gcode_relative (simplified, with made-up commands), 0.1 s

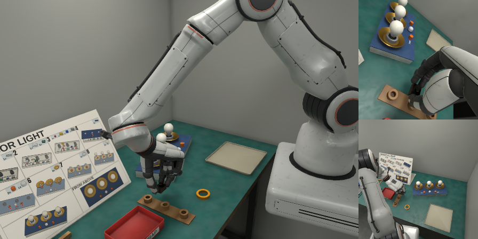R 515 142 77, 0 -1 -100, -17 -99 1, 27, tips 21 41 177, 34 89 178, 9 90 178, -14 61 79, -31 60 72. Base. Camera 151 775 594, 39 -84 -37, -91 -41 -1

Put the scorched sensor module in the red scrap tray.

G91 G1 X0.1 Y23.2 Z-0.1 A0.0 B0.0 C0.0 S12.2
